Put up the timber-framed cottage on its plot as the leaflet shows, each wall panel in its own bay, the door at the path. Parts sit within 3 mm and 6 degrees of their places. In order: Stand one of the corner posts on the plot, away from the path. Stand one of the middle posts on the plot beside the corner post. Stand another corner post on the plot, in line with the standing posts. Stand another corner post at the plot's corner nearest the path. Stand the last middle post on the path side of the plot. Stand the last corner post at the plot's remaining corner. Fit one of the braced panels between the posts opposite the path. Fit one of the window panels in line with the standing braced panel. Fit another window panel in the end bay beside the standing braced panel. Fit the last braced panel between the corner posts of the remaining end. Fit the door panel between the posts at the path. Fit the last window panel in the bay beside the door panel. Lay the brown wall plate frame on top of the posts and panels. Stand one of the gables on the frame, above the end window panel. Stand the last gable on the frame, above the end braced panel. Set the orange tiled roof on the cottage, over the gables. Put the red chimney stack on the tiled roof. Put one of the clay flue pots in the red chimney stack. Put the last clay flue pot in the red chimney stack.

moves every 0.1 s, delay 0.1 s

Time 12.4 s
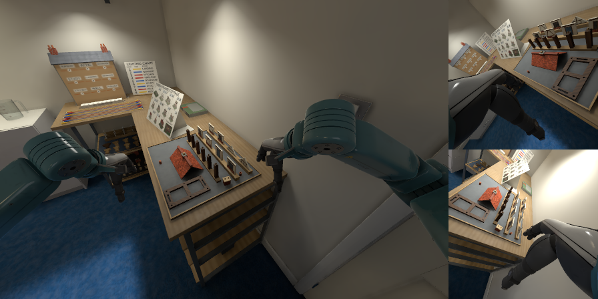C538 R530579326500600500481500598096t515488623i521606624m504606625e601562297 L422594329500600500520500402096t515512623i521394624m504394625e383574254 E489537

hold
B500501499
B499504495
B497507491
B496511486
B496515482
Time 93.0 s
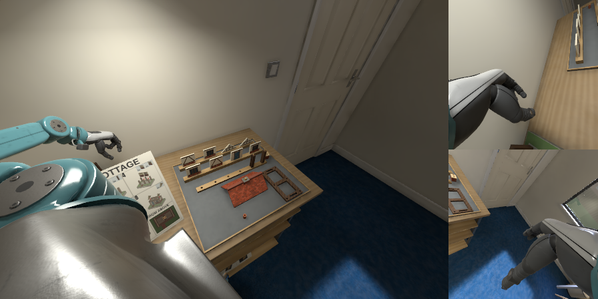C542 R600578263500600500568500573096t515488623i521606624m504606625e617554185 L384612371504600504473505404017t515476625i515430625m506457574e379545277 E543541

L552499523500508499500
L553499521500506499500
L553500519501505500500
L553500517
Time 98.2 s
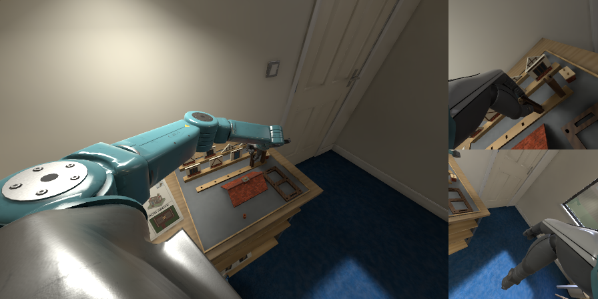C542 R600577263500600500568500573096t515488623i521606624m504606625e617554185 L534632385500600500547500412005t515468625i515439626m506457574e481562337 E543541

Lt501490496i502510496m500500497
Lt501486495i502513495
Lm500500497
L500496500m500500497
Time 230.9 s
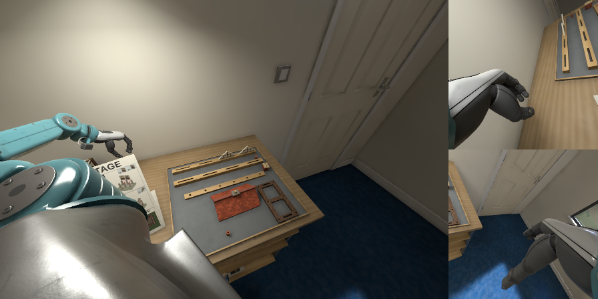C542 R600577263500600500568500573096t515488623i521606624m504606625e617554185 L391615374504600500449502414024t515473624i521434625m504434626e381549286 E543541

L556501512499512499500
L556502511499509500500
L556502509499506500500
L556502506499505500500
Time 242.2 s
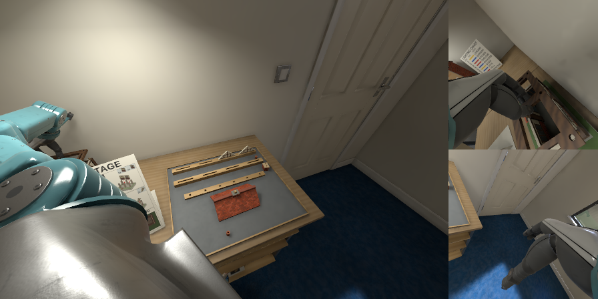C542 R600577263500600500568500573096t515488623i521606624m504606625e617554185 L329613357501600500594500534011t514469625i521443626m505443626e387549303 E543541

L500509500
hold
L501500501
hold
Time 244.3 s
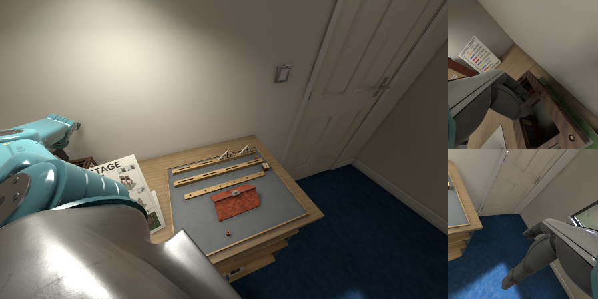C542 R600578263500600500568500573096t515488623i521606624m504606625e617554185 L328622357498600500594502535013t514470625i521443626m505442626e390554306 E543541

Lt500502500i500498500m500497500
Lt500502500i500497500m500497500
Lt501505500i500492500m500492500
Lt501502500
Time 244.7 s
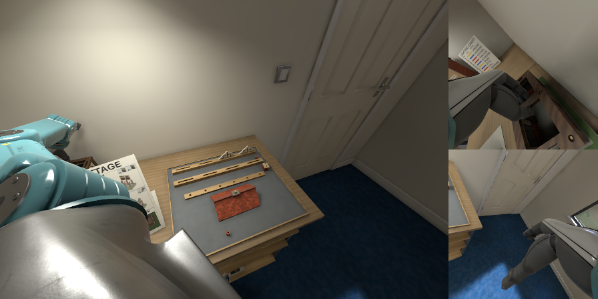C542 R600578263500600500568500573096t515488623i521606624m504606625e617554185 L328622357498600500594502535018t514473625i521440626m505439626e390554306 E543541

Lt501500500m500495500
Li500498500
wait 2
L500499500
L500495500
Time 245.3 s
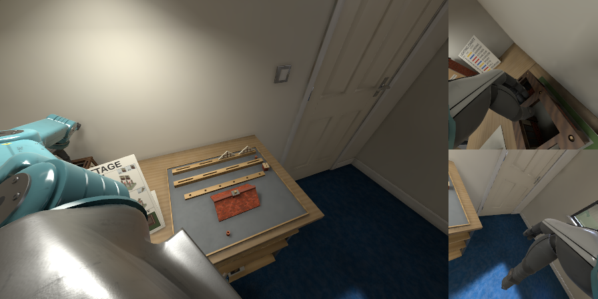C542 R600578263500600500568500573096t515488623i521606624m504606625e617554185 L328622357498600500594502535025t515473625i521433626m505433626e390554306 E543541

L500490500
L500485500
L509483504500502500500
L525482511500504500500
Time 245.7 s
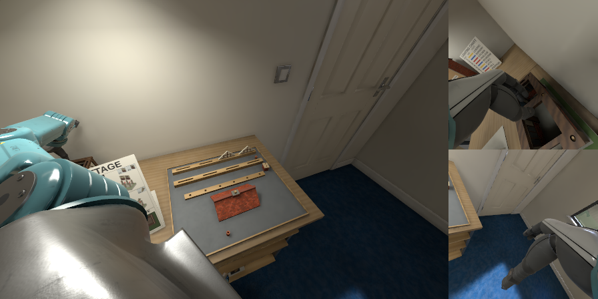C542 R600578263500600500568500573096t515488623i521606624m504606625e617554185 L328618357498600500594502535025t515473625i521433626m505433626e389552305 E543541

L539484516500506501500
L548490519501508501500
L552495520501509500500
L553498520501510500500
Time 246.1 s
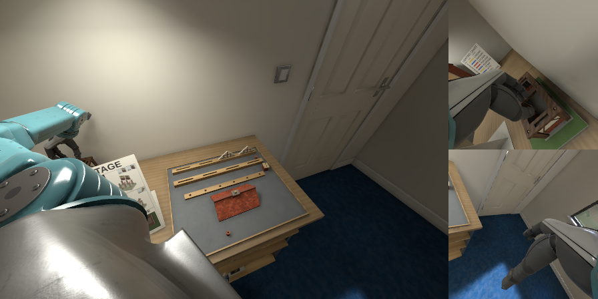C542 R600578263500600500568500573096t515488623i521606624m504606625e617554185 L343612364497600501596503527025t515473625i521433626m505433626e386549300 E543541

L554500518501511500500e502502504
L555501517501512499500
L555502516501513499500
L555502515501514500500
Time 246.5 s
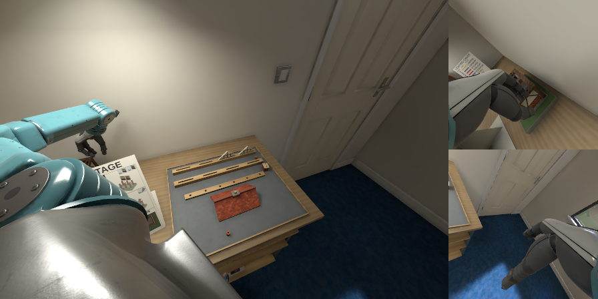C542 R600578263500600500568500573096t515488623i521606624m504606625e617554185 L366612372497600503599503511025t515473625i521433626m505433626e387549301 E543541

L555502514502514500500
L555503513502514499500
L555504512502515499500e509499516
L555504512502515499500e510500516
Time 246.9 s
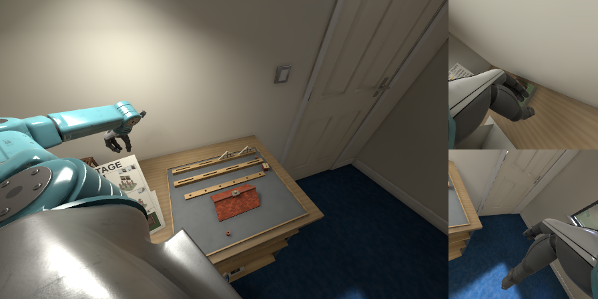C542 R600578263500600500568500573096t515488623i521606624m504606625e617554185 L390613378497600507599503490025t515473625i521433626m505433626e389548306 E543541

L555504512502515499500e512499518
L555504511503516499500
L555505510503516499500
L555505510503516498500
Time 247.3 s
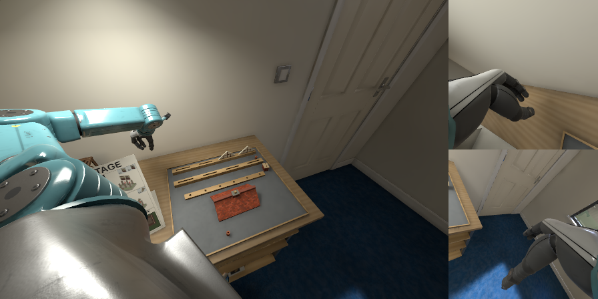C542 R600578263500600500568500573096t515488623i521606624m504606625e617554185 L413614383500599511595504468025t515473625i521433626m505433626e394547314 E543541

L555505510503517498500
L554506509503517498500
L554506509503516498500
L555506510503516497500
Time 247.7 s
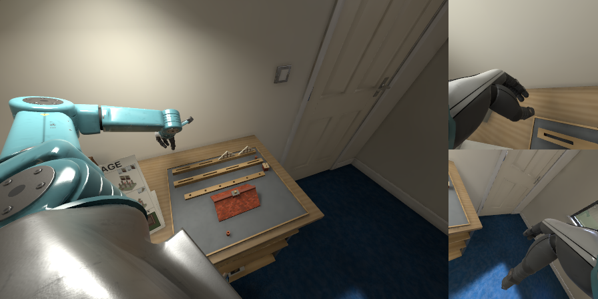C542 R600578263500600500568500573096t515488623i521606624m504606625e617554185 L437617387505599514584504446025t515473625i521433626m505433626e403545324 E543541

L555506510504517496500
L554507510504517496500
L554508510503516496500e530498519
L554508511503516496500e532497518
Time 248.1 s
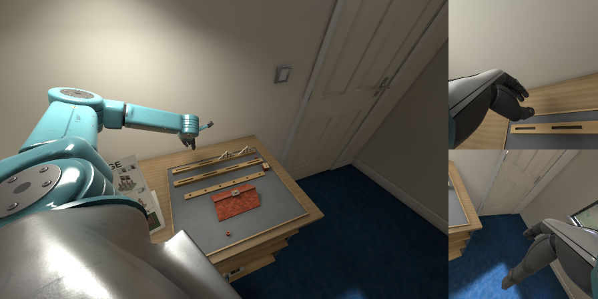C542 R600578263500600500568500573096t515488623i521606624m504606625e617554185 L461620391513598517569504427025t515473625i521433626m505433626e414544333 E543541

L554508512503516496500
L552510511503516496500
L552511511503515495500
L551513512503514495500
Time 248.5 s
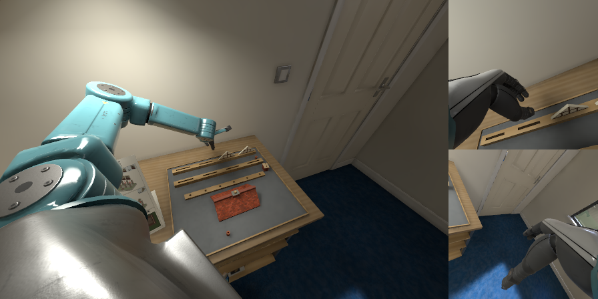C542 R600578263500600500568500573096t515488623i521606624m504606625e617554185 L484624396522596517550504413025t515473625i521433626m505433626e428544340 E543541

L541515510502511495500e530507508
L524517506501507497500
L509513503
L501507501
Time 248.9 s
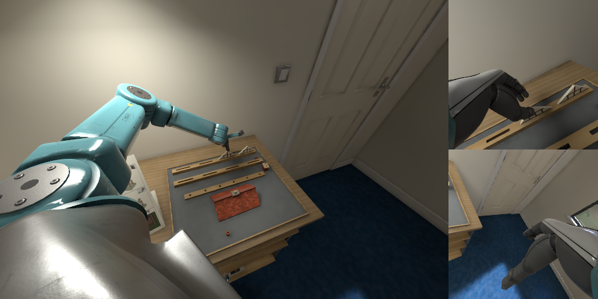C542 R600578263500600500568500573096t515488623i521606624m504606625e617554185 L502630400530594515535504407025t515473625i521433626m505433626e440547343 E543541

hold
L500500500
hold
hold
L500492500
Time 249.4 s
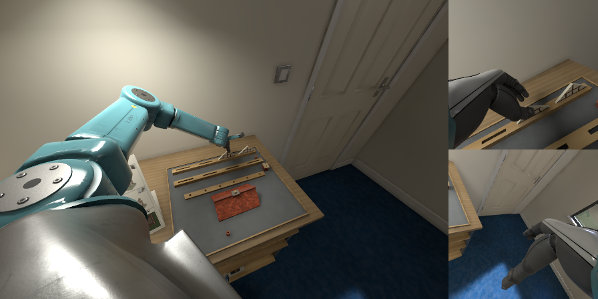C542 R600578263500600500568500573096t515488623i521606624m504606625e617554185 L502631400531594515535504406025t515473625i521433626m505433626e441548343 E543541

L500486501
L500495501
L499509501
L499511501
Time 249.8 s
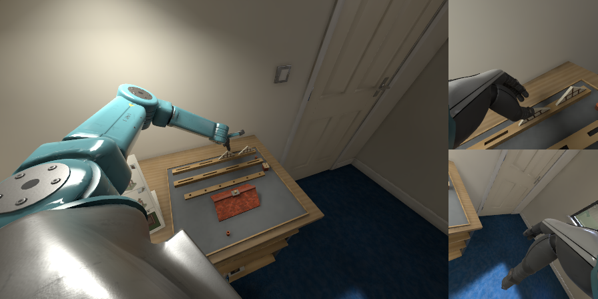C542 R600578263500600500568500573096t515488623i521606624m504606625e617554185 L502629400531594515535504406025t515473625i521433626m505433626e440547343 E543541

hold
hold
hold
hold
L500492500
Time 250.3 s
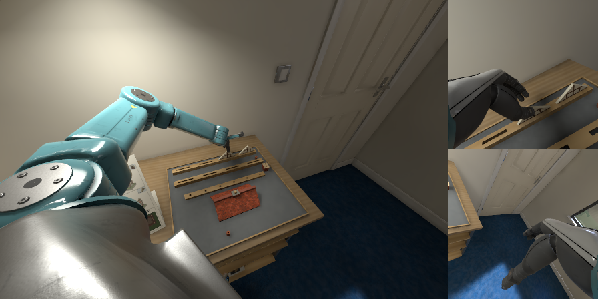C542 R600578263500600500568500573096t515488623i521606624m504606625e617554185 L502631401531594515535504406025t515473625i521433626m505433626e441548343 E543541

L500486499
L500496499
L500510500
L501511500
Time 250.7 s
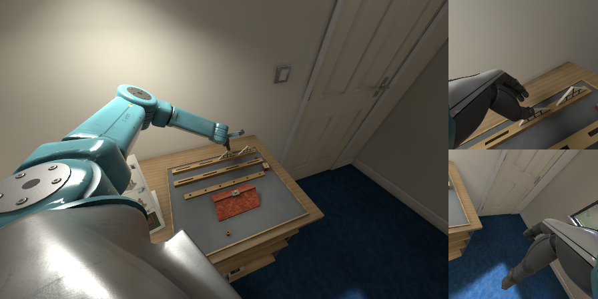C542 R600578263500600500568500573096t515488623i521606624m504606625e617554185 L502629400531594515535504406025t515473625i521433626m505433626e439547343 E543541

hold
L500501500
hold
hold
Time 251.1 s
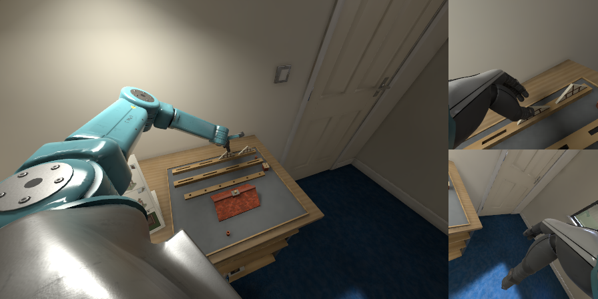C542 R600578263500600500568500573096t515488623i521606624m504606625e617554185 L502631401531594515535504406025t515473625i521433626m505433626e440549343 E543541

hold
L500491500e498492500
L500486500
L500496500
L499510500
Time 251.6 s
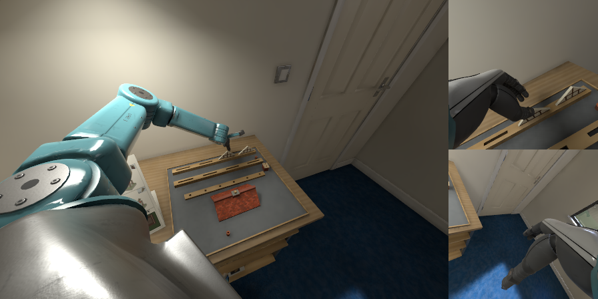C542 R600578263500600500568500573096t515488623i521606624m504606625e617554185 L502628401531594515535504406025t515473625i521433626m505433626e440546343 E543541

L500511500
hold
L500500500500501499500
hold
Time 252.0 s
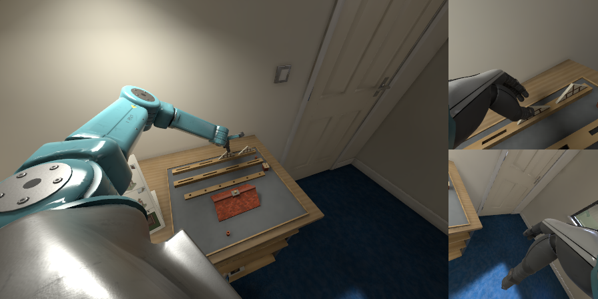C542 R600578263500600500568500573096t515488623i521606624m504606625e617554185 L502631400531594515535504406025t515473625i521433626m505433626e441548343 E543541

hold
hold
L500492500
L500486500
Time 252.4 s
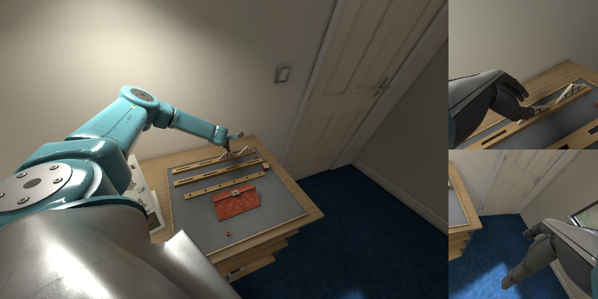C542 R600578263500600500568500573096t515488623i521606624m504606625e617554185 L502631400531594515534503406025t515473625i521433626m505433626e440548343 E543541

L500496500
L500510500
L501511500
hold
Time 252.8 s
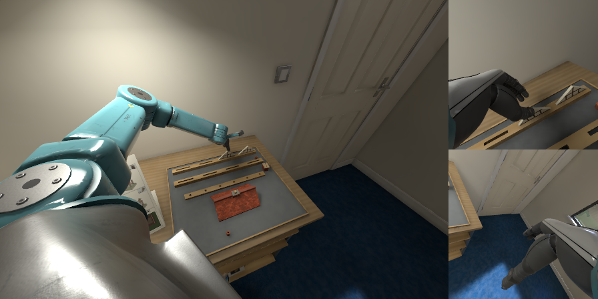C542 R600578263500600500568500573096t515488623i521606624m504606625e617554185 L502630401531594515534503406025t515473625i521433626m505433626e440548343 E543541

hold
hold
hold
L499508500500499501500
L499515500
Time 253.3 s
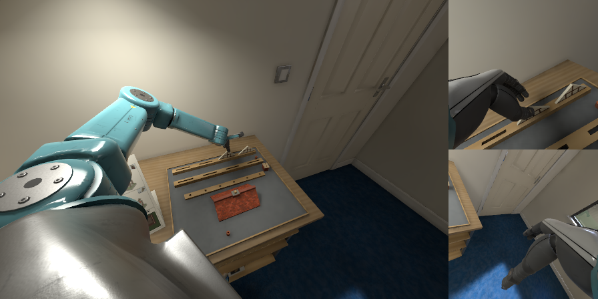C542 R600578263500600500568500573096t515488623i521606624m504606625e617554185 L502631401531594515534503406025t515473625i521433626m505433626e440548343 E543541

L500520500
L500521500e509509500
L499520500e509508500
L500516500e508508500
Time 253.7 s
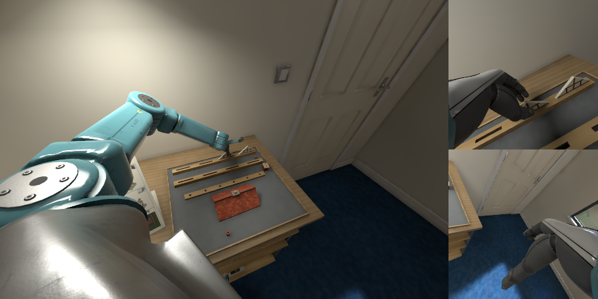C542 R600578263500600500568500573096t515488623i521606624m504606625e617554185 L502639401531594515535504407025t515473625i521433626m505433626e443552343 E543541

L500509500e504505500
Le502502500
L500500500
hold
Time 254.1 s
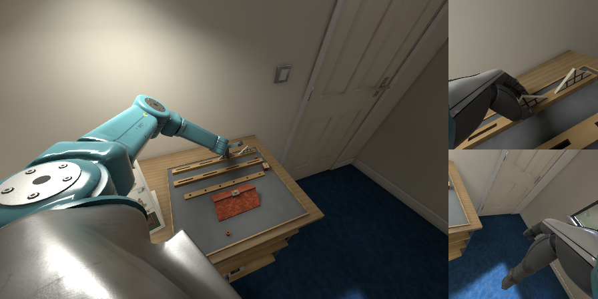C542 R600578263500600500568500573096t515488623i521606624m504606625e617554185 L502643401531594515535504406025t515473625i521433626m505433626e445554343 E543541

Lt501495500i500504500m499504500
Lt501493500i500506500m499506500
Lt500493500i500506500m500506500
Lt500493499i500506499m500507499
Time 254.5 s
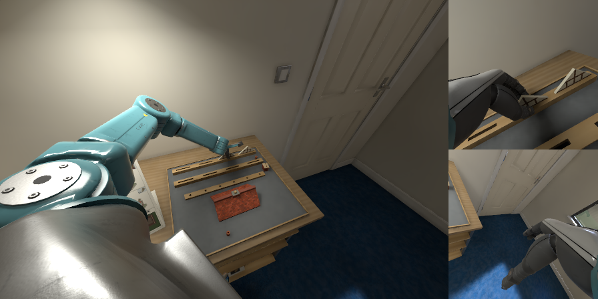C542 R600578263500600500568500573096t515488623i521606624m504606625e617554185 L502643401531594515535504406019t515470625i521436626m504436626e446554343 E543541

Lt500494499i500506499m500507499
Lt500494500i500506500
Lt500496500m500505500
Lt500501500i500504500m501500500
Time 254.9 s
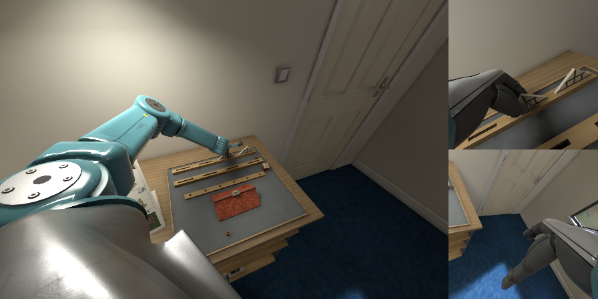C542 R600578263500600500568500573096t515488623i521606624m504606625e617554185 L502643401531594515535504406004t515463624i521443625m504444625e446554343 E543541

Lt500496498i500502499m500501499
Lt501491497i500504498m500502499
Lt501485495i499506497m500504498
Li499507497
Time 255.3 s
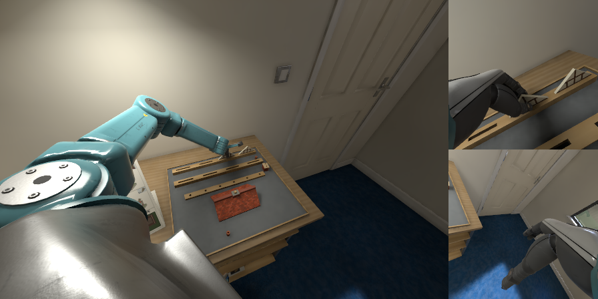C542 R600578263500600500568500573096t515488623i521606624m504606625e617554185 L502643401531594515535504406003t515463624i521445625m504445625e446554343 E543541

L500498500i499508497m500505498
L500490500
L500482500
L500477500
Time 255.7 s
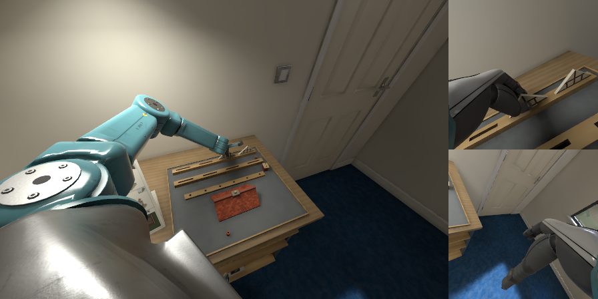C542 R600578263500600500568500573096t515488623i521606624m504606625e617554185 L502642400530594515535504406001t515461624i521445625m504445625e445553343 E543541

L500478500
L500487499
L500496500
L500500500
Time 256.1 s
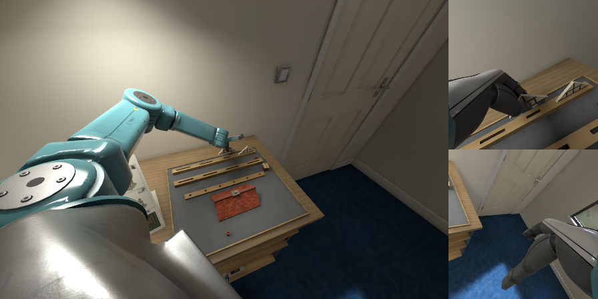C542 R600578263500600500568500573096t515488623i521606624m504606625e617554185 L502633400531594515535504407001t515461624i521445625m504445625e441550343 E543541

hold
hold
L495493499501499500500
L487485498501497500500
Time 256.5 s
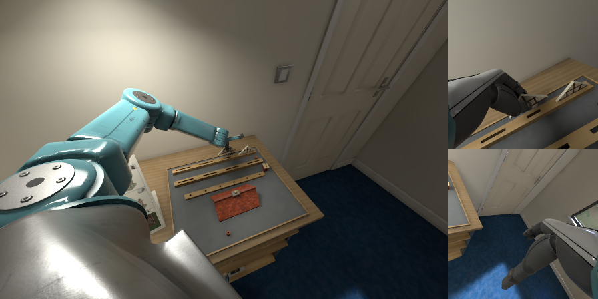C542 R600578263500600500568500573096t515488623i521606624m504606625e617554185 L502633400530594515535504407001t515461624i521445625m504445625e441550343 E543541

L473480496500493500500e475487495
L460479493500490500500e466487491
L451480491500488500500e460491487
L448482490500487500500
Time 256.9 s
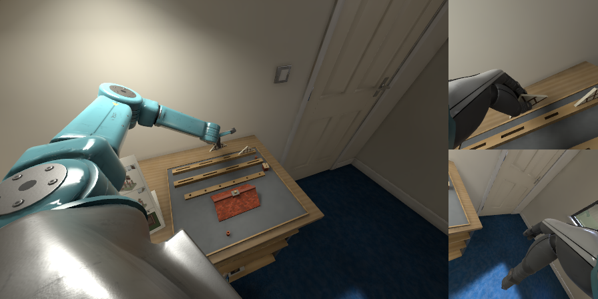C542 R600578263500600500568500573096t515488623i521606624m504606625e617554185 L488625398528594520546505411001t515461624i521445625m504445625e431545341 E543541

L448485490499487501500
L448486490500487501500
L448487489500486500500
L448488489500486500500
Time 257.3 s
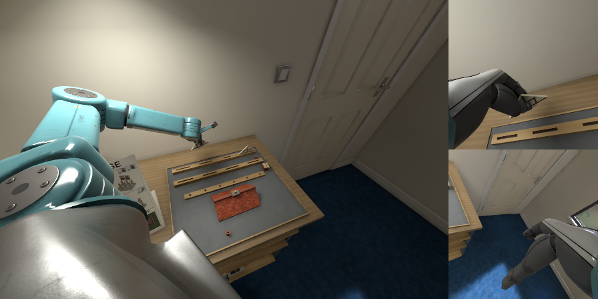C542 R600577263500600500568500573096t515488623i521606624m504606625e617554185 L466617394524594525562505422001t515461624i521445625m504445625e413544332 E543541

L448488489500487501500
L447489488500487501500
L447490488500486501500
L447490488500486501500
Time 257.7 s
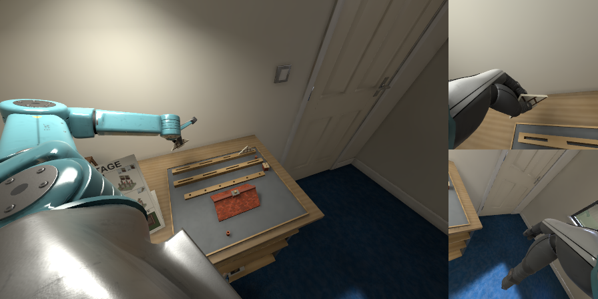C542 R600577263500600500568500573096t515488623i521606624m504606625e617554185 L443612389518594529576505436001t515461624i521445625m503445625e399545320 E543541

L448491487500487501500e478507467
L448491487500487501500
L448492487500487500500
L448492486500487501500
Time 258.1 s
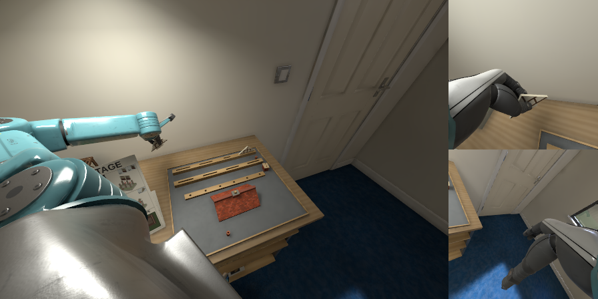C542 R600578263500600500568500573096t515488623i521606624m504606625e617554185 L420609384511594532587506452001t515461624i521445625m504445625e389548306 E543541

L448492486500487501500
L448493486500487501500e489502472
L447494486500487501500e491504473
L448494486500487501500
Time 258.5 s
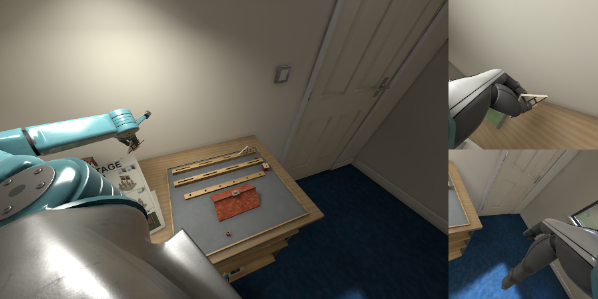C542 R600578263500600500568500573096t515488623i521606624m504606625e617554185 L397606378504594534595507469001t515461624i521445625m504445625e383548293 E543541

L448494485500487501500
L448494484500487501500
L448495484500488501500
L448496484500488501500e497500483
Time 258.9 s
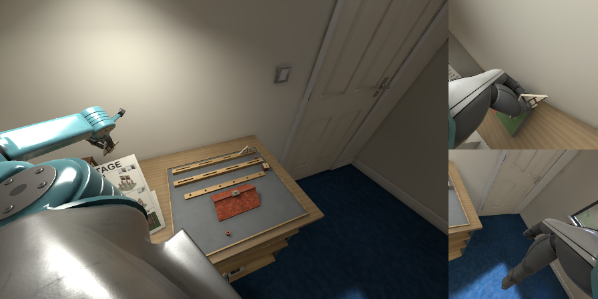C542 R600578263500600500568500573096t515488623i521606624m504606625e617554185 L375603371497594534599508488001t515461624i521445625m504445625e381549284 E543541

L448496484500488501500t500488496e498501485
L448497484500488501500e499503490
L448498483500488501500e499500492
L449499483500489501500e499499496
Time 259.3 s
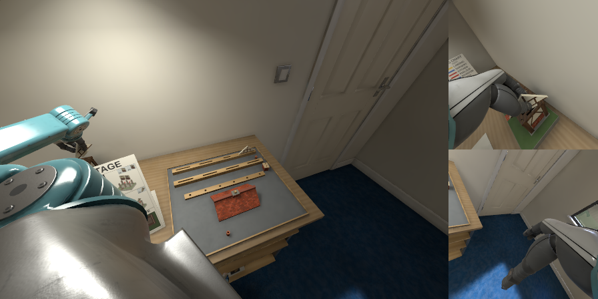C542 R600578263500600500568500573096t515488623i521606624m504606625e617554185 L352601364490594532600508505001t515461624i521445625m503445625e380549278 E543541

L448501482500489502500e500501498
L448503482500489502500
L449504483500489501500
L450506483500490501500
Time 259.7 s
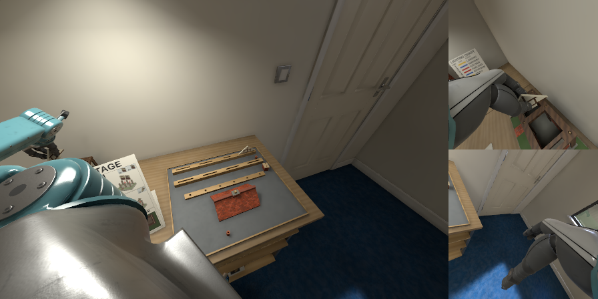C542 R600578263500600500568500573096t515488623i521606624m504606625e617554185 L329602357484594530597510521001t515461624i521445625m503445625e380549277 E543541

L454515484500491502500
L462521487500493502500
L478523493500496501500
L492520498
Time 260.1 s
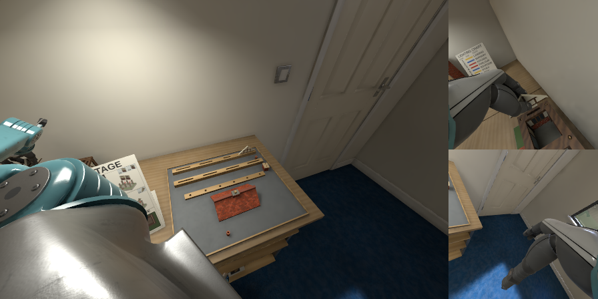C542 R600578263500600500568500573096t515488623i521606624m504606625e617554185 L311609350480594528594511533001t515461624i521445625m503445625e381552282 E543541

L499512500
hold
hold
hold
hold
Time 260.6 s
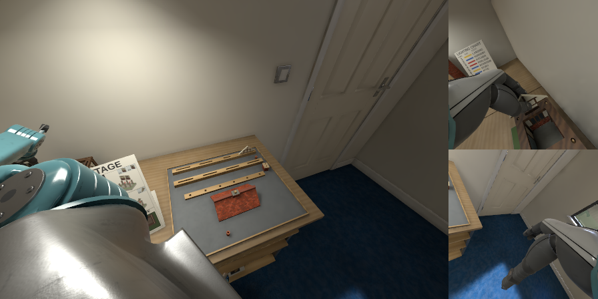C542 R600578263500600500568500573096t515488623i521606624m504606625e617554185 L310613350479594528594511533001t515461624i521445625m503445625e382555284 E543541

L500502501501499500500
L500505502501499499500
L500508502
L500509501
L500509499
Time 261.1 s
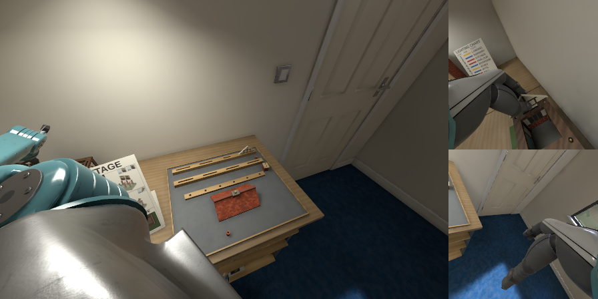C542 R600578263500600500568500573096t515488623i521606624m504606625e617554185 L310615351480594528593510534001t515461624i521445625m503445625e382556285 E543541

L500509500
hold
Lm501505497
hold
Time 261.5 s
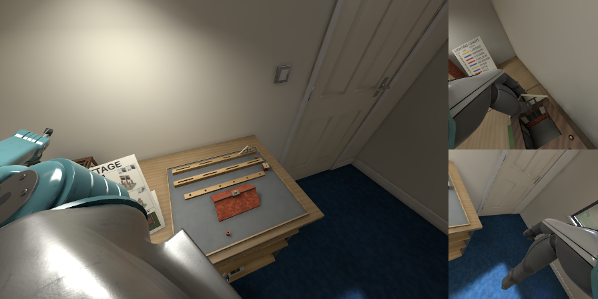C542 R600578263500600500568500573096t515488623i521606624m504606625e617554185 L310618351480594528593510534001t515461624i521445625m503445625e382557286 E543541

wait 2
Lt500494498i500504499m500503499
Lt500501500i500501500m499500500
Li500499500m500499500
Lt500502500i500498500m500498500
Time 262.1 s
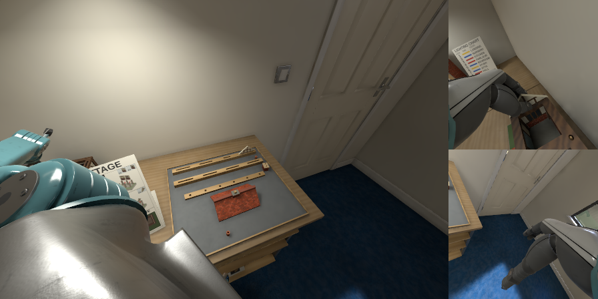C542 R600578263500600500568500573096t515488623i521606624m504606625e617554185 L310618351480594528593510534002t515462624i521444625m504445625e382557286 E543541

L500501500t500502500i500497500m500498500
Lt500503500i500497500m500497500
Lt500508500i500492500m500492500
Lt500508500i500492500m500491500
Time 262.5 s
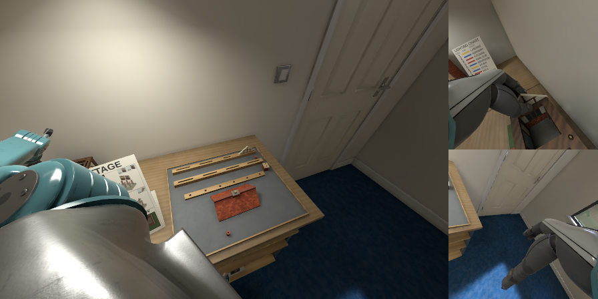C542 R600578263500600500568500573096t515488623i521606624m504606625e617554185 L310618351480594528593510534007t515465624i521442625m504442625e383557286 E543541

hold
hold
hold
hold
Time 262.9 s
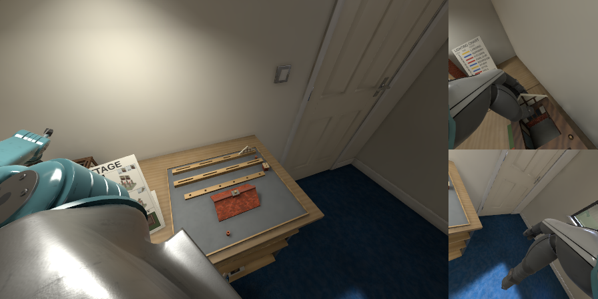C542 R600578263500600500568500573096t515488623i521606624m504606625e617554185 L310618350480594528593510534023t515472624i521434625m504434625e383557286 E543541

L500497500
L500492500
L500485500
L500479500
L500476500
